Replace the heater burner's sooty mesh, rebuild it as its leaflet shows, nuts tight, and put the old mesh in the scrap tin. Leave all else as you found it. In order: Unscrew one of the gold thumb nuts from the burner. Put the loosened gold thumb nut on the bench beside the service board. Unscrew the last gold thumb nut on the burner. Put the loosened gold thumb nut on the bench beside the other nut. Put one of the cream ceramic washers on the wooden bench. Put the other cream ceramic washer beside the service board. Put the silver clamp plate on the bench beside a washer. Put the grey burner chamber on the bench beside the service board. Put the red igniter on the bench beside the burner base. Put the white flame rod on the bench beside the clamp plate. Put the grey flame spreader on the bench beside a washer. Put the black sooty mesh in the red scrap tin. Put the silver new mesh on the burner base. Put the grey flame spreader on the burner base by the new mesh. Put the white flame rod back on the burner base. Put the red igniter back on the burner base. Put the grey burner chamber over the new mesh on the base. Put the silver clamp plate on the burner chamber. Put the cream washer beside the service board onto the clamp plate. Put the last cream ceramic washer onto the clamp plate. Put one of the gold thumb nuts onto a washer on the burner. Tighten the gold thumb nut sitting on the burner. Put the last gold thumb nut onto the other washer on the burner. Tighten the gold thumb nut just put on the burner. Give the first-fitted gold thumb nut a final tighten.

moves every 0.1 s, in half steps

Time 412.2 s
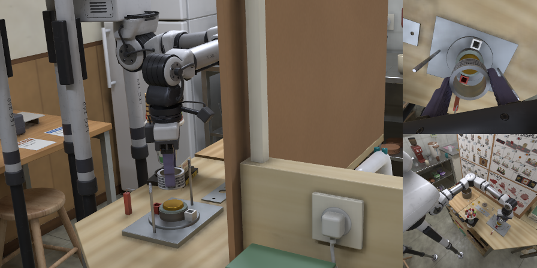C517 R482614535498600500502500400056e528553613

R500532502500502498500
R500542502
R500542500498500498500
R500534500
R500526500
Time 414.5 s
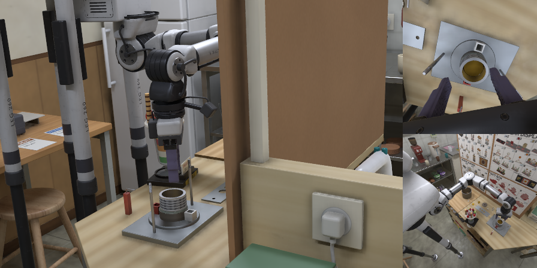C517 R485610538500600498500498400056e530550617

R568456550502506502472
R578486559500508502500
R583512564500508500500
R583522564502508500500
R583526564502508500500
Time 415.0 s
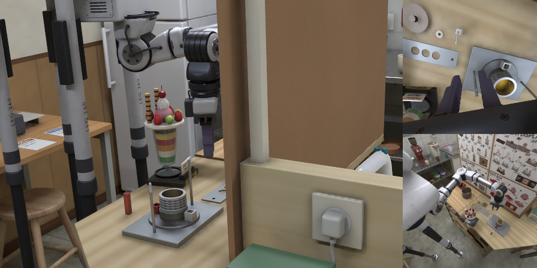C517 R505606553499600499494499400028e540549636

R583528564500508500500
R583528564500508500500e521524582
R581528562502508500500e517526578
R578528561502508500500
R574530558502508500500
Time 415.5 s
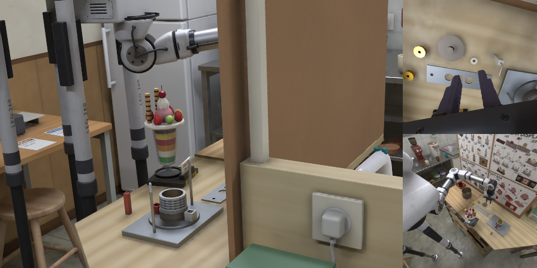C517 R526614569499600499486499401028e545554658

R555544543
R531556527500502500500
R514558512
R505546503
R500526500
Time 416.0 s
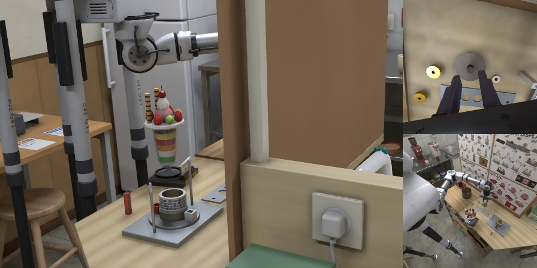C517 R535626576499600499484499401028e546561665

R498510498
hold
hold
R500518500
R500536500
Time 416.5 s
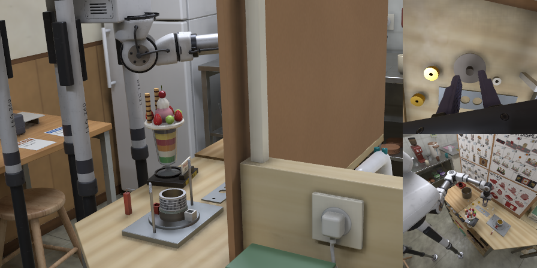C517 R534629576500600499484499401028e546562665

R498542500
R500532500
R500518500
hold
hold
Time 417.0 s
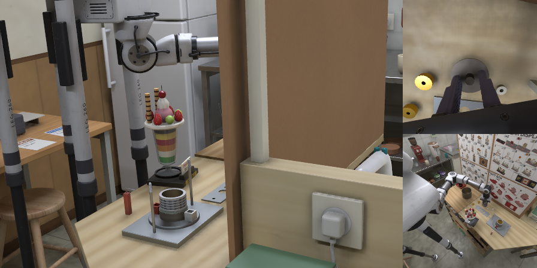C517 R534636576499600499484499401028e546565664

R500500500500500500472
hold
hold
hold
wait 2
R500496500
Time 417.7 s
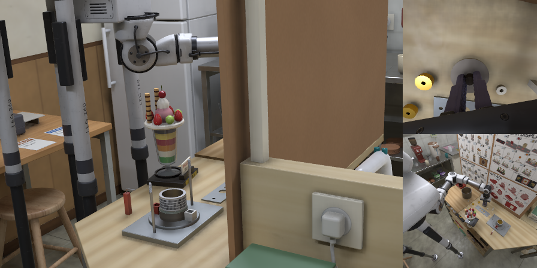C517 R534636576499600499484499401013e546565664

R500478500
R498458498
R484442489500502500500
R469434475500504500500
R450434460500506500500
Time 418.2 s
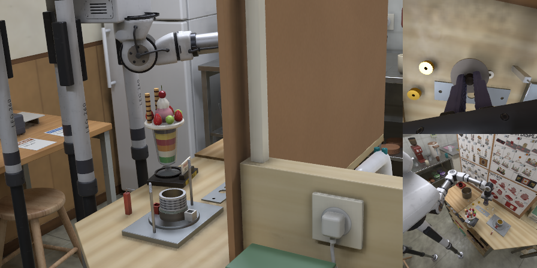C517 R530623572499600499482499402013e546560662

R438438450500506500500
R431442446500506500500
R431442446500506500500
R431444446500506500500
R431444446500506500500
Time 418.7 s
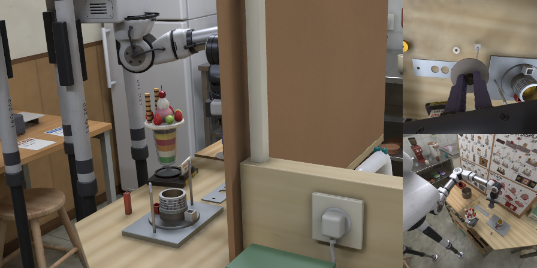C517 R514609560500600499477499403013e543551645

R429452444500508500500
R424462441500508500500
R421476437498508500500
R419488438498508500500
R420498440500508500500
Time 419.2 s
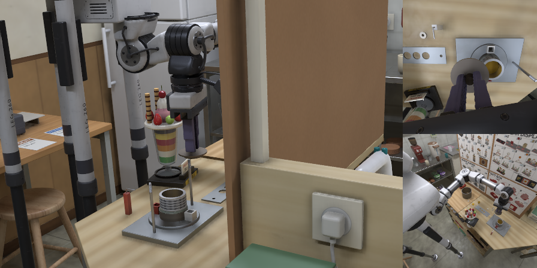C517 R492601543499600499470499405013e535547625

R424508443500506500500
R448530459500504500500
R472550479
R490554492498502500500
R498546498
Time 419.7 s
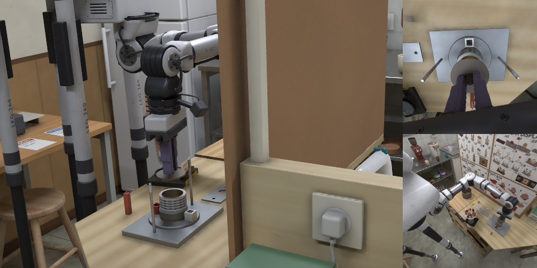C517 R482610535499600499467499406013e528551613

R500526500
hold
hold
hold
R500514502
R500530502500500502500
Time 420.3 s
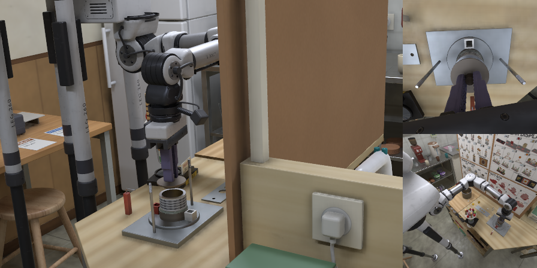C517 R482614536499600499467499406013e528553613

R500532502
R500524500
R500518500
R500516500
R500510500
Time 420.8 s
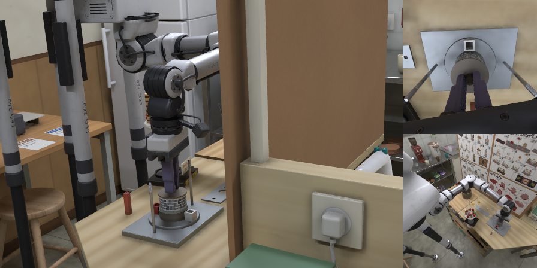C517 R482620536499600499467499406013e529556613

hold
hold
R500504500500500500515
hold
hold
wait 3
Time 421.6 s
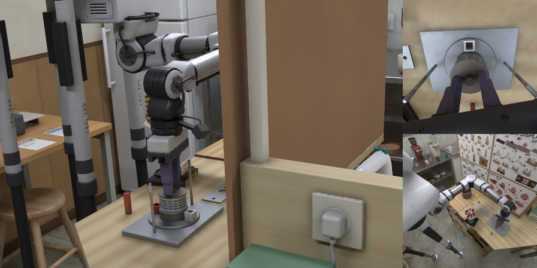C517 R482620536499600499467499406028e529557613

R500490500
R500472500
R511458504500502500500
R531456515500504500497
R557464524500508500500
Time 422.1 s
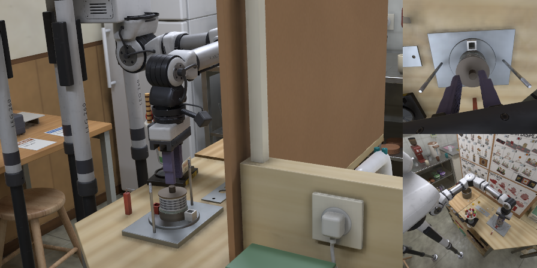C517 R485613537499600499466499406028e530553615

R578476534500510500500
R589488541502512500500
R593492542502512500500
R593492540500512500500e530508564
R591492540500512500500
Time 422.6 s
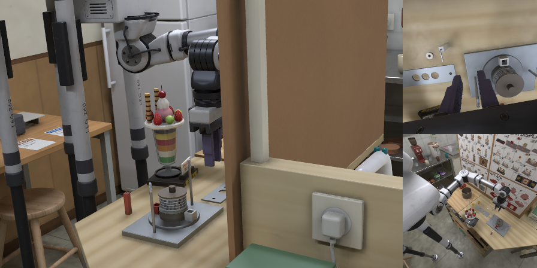C517 R505609546499600499457499410025e539552631

R578506534502512500500
R555526524502508500500
R531542515500504500500
R513546506
R504534501
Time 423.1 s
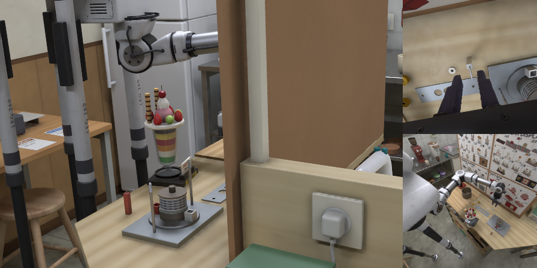C517 R520616552499600499451498413025e542557640

R500516498
R500504500
hold
hold
R500518500
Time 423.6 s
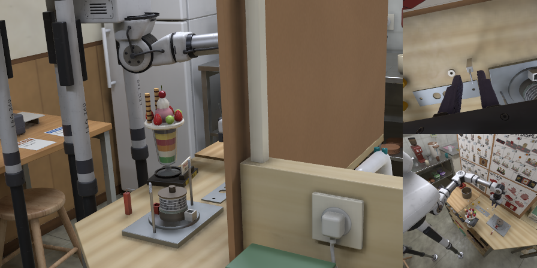C517 R520618552499600499451499413025e542558640

R500538500
R500550500
R500548500
R500540500
R498530500
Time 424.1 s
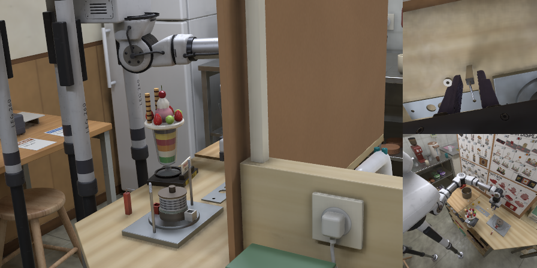C517 R520629552499600499451499413025e542563639

R500516500
R500506500
hold
R500500500500500500475
hold
hold
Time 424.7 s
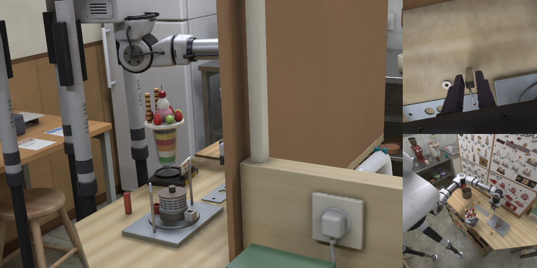C517 R520631552499600499451499413013e542564639

hold
hold
hold
R500496500
R500480500
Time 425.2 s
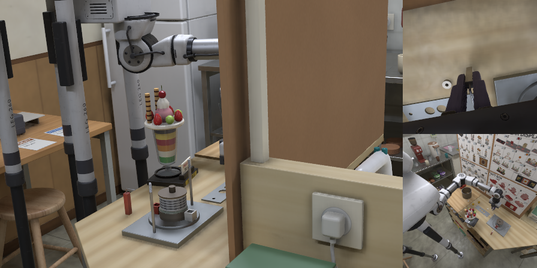C517 R520630552499600499451499413011e542564639

R496458499
R479442484
R459434467
R445432453
R438432448
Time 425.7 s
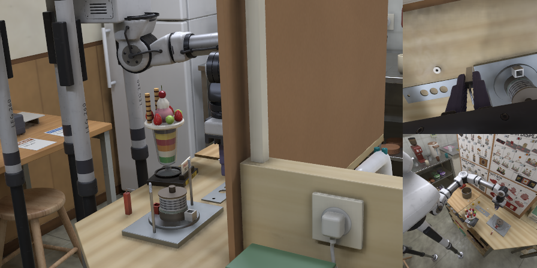C517 R511615545499600499451499413011e540557633

R433434447500502500500
R433434447
R433436447
R436446449498500502500
R450488462496500511500
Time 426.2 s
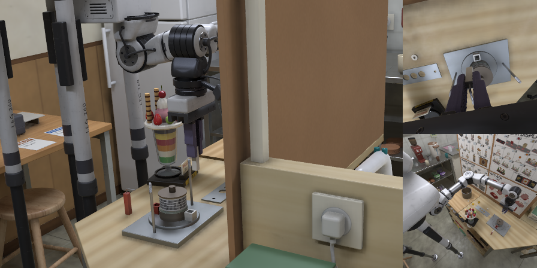C517 R494599532497600499450498414011e530549616

R472534481495500519500
R489554494495500517500
R496546499
R498526500
R500510500
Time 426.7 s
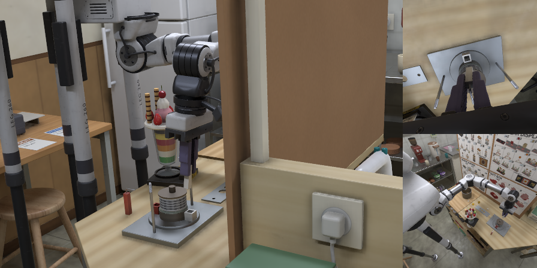C517 R492609530489599496450491414011e531556616

hold
hold
R500516500
R500532500500502500500
R500542500
R500542500
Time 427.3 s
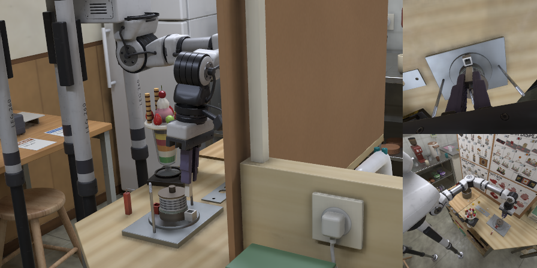C517 R492614530488599496450491414011e531559616

R500540500
R500534500
R500528500
R500520500
hold
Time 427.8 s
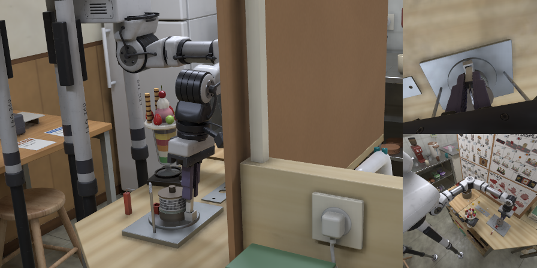C517 R492622530488599496450491414011e531563616

hold
R500504500
R502502500
R504502501
R507502503
R509502502
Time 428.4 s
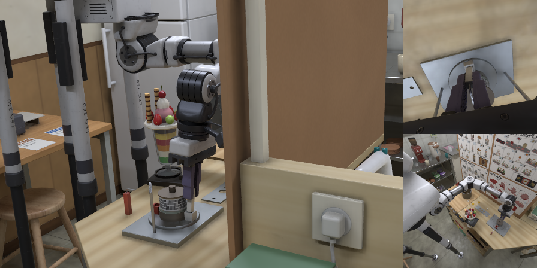C517 R493622530488599496450490414011e532563616

R509502502
R507504503
R504506501
R502508500502500491500
R498510500504500487500
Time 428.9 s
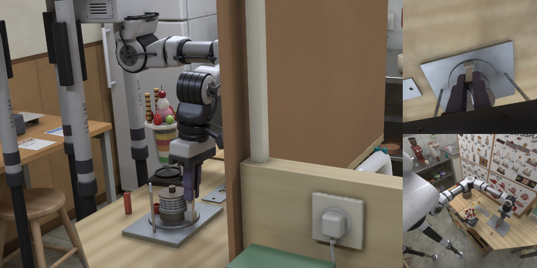C517 R492623530490599496450492414011e532563616

R496512499505500483500
R496514499505500483500
R498516500
R500516500
R500510500
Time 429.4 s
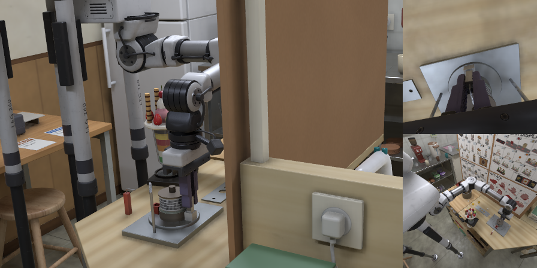C517 R492626530499600499449498414011e529561612

hold
hold
R500504500500500500515
hold
hold
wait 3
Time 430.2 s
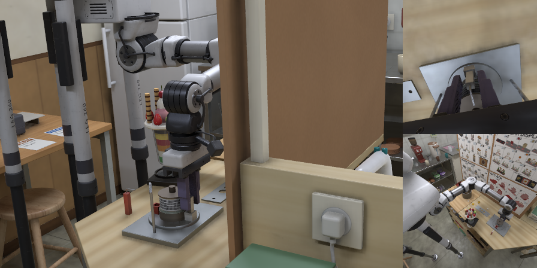C517 R492627530499600499449498414026e529562612

R498488500
R498468500
R494446503
R484430511
R460434524
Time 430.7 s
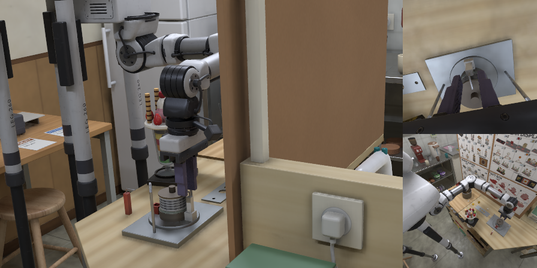C517 R490617531499600499449498414026e529557613

R432456537500498500500
R411476549
R406482552
R406482552
R406484552e485488483
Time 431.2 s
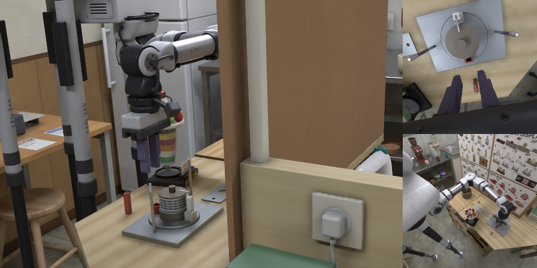C517 R469609543499600499450498413026e527551612

R419500545e484502479
R441526533e489512482
R467544518500498500500e494520487
R487550506
R496538503
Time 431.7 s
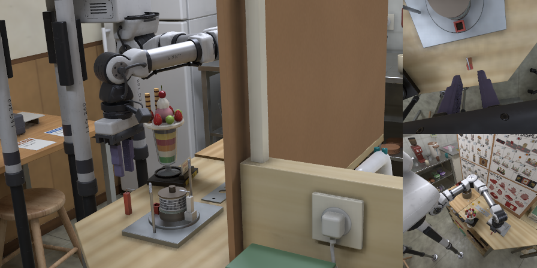C517 R456616550500600499451499413026e525553608

R500518500
hold
hold
hold
R500520502500506500500
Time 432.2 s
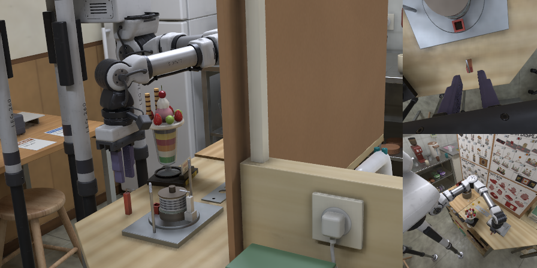C517 R456618550499600499451499413026e525554608

R500538502500508500500
R500550502500506500500
R500548500
R500540500
R500530500
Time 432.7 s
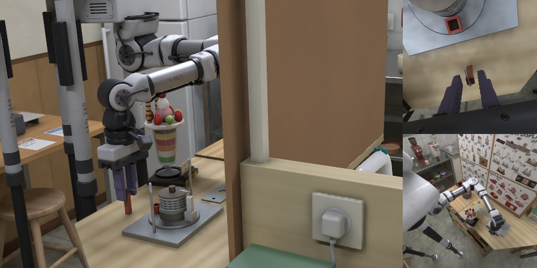C517 R456629551499600499448499415026e525560608

R500518500
hold
hold
R500498500500500500474
hold
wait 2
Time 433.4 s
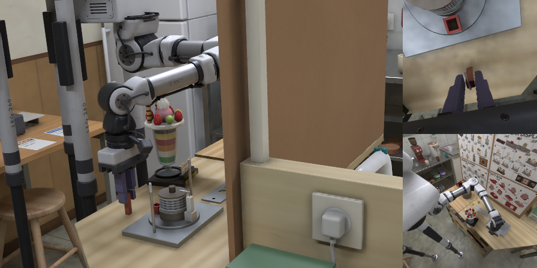C517 R456631551499600499448499415012e525561607

hold
hold
R500498500
R500480500
R504460497
R521440490
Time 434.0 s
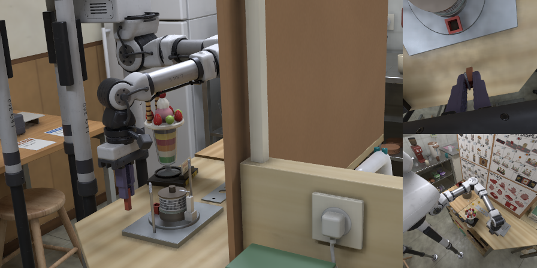C517 R456627551499600499447499415011e525559608

R537430481
R551422476502498502500
R552418474
R554414474500498500500
R550422474498496498500
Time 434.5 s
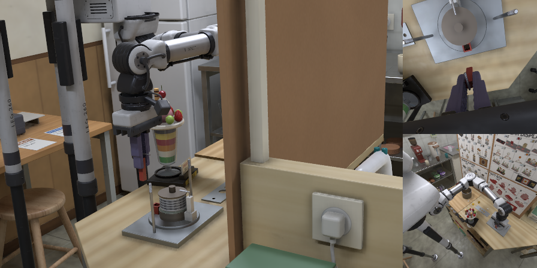C517 R468607545499600499448499414011e527550613

R537466479489498496500
R521514484481498495500
R509540492483500495500
R502538498491500498500
R500526500
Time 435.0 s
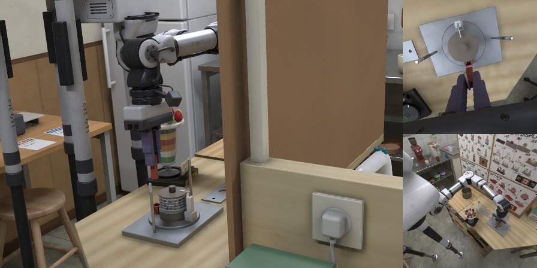C517 R473607541502599489449491414011e530549616

hold
hold
hold
R498516500
R498532500
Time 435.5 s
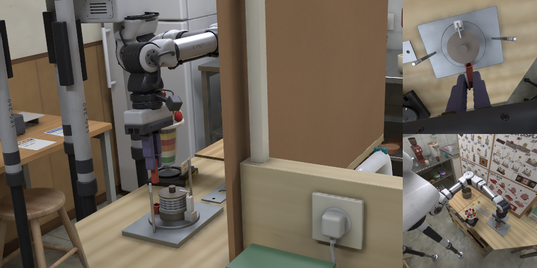C517 R473610541502599489450491414011e530550616

R498542502
R498542502
R498542500
R500536498
R502528500
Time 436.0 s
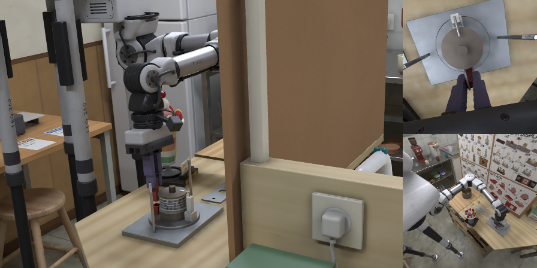C517 R473620541502599489450491414011e530555615

R500518500
R500508500
hold
R500506500500500502500
hold
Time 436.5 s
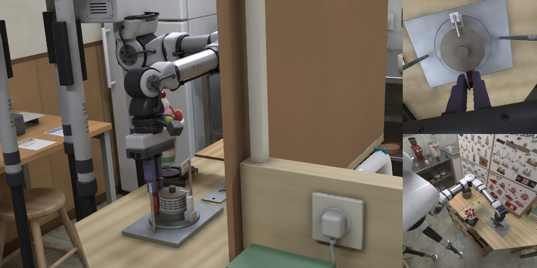C517 R473622541502599488450491414011e531556615

hold
R500504500
R500502502
R499500504
R497502507
R498502509
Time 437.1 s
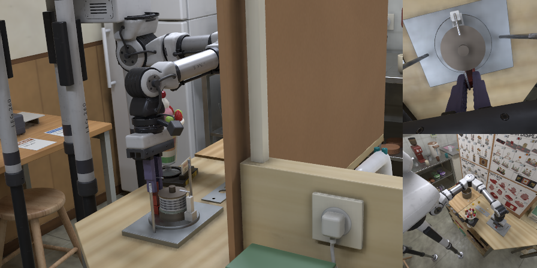C517 R473622542502599488450490414011e531556616

hold
R497502507
R497504505
R498508502509500502500
R500512498515500503500
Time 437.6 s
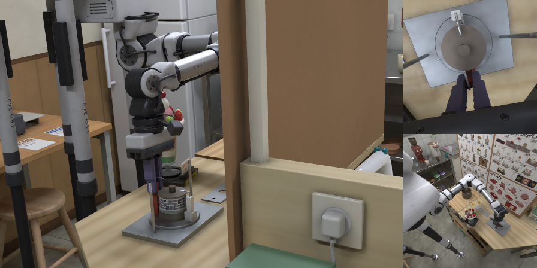C517 R473622542501599488450491414011e531557616

R499516496519500505500
R499516496517502505500
R500516498
R500516500504500501500
hold
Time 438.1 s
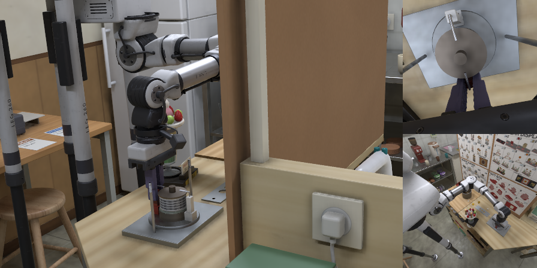C517 R473626541499600499449498414011e529559612

hold
R500504500500500500515
hold
hold
hold
hold
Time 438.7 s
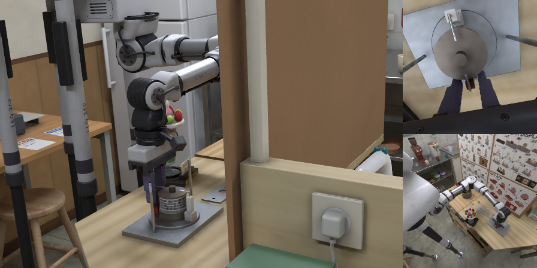C517 R473627541499600499449499414026e528560612

hold
R500496500
R500478500
R500456502500500500496
R508434509500498500500
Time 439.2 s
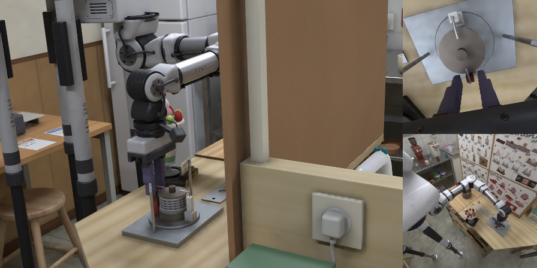C517 R473621541499600499449499414026e529557612

R518426523500494500500
R538440550500488500500
R557462575500484500500e546482583
R565474586500482502500e548492597
R567476587502482502500e543492602
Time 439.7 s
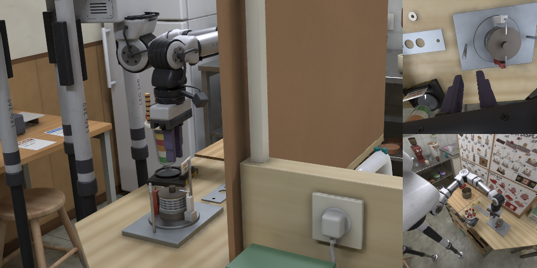C517 R485608557498600498460498408022e537551629

R567476589502482500500
R567478589502482500500
R567482589500482500500
R567484589500482500500
R568486591502480500500
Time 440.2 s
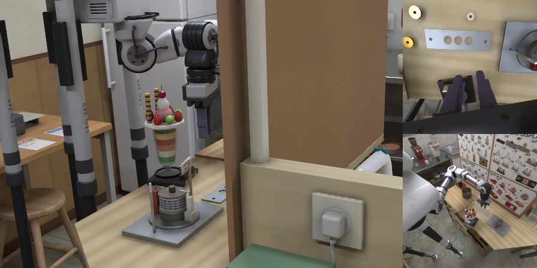C517 R503603581499600498476498403022e544548658

R568488591502480502500
R568490591502482502500
R567492589502482500500
R567494589502482500500
R568494591502480500500
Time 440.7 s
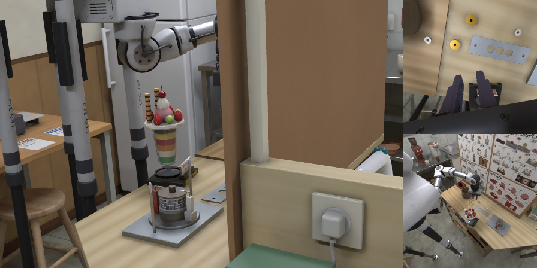C517 R520601604499600499492499400022e542549689

R568494591500480500500
R568494591500480500500
R567494589502482500500
R567492589502482500500
R567494589502482500500
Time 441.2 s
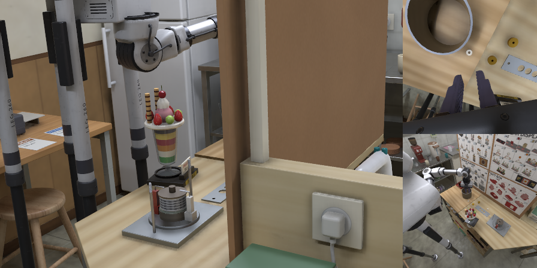C517 R538599628499600499510499400022e531552715

R568494591502480500500
R567494589502480500500
R565498586500482500500
R549520568500486500500
R533542545502492500500e482534524
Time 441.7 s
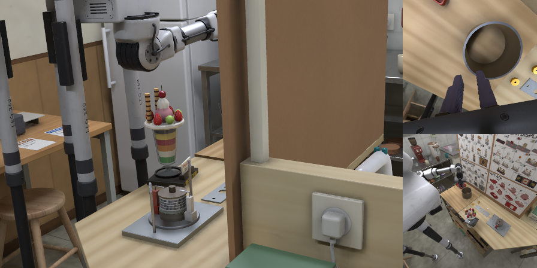C517 R553601648499600498525499403022e519555730

R516552519502496500500e494536511
R505548505e499528504
R500530500e498510502
Re498502502
hold
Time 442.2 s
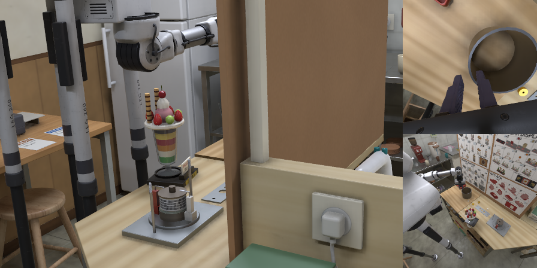C517 R554609650499600499526499403022e518561731

hold
R500520500500500498500
R498540498
R498552498500500498500
R500552500
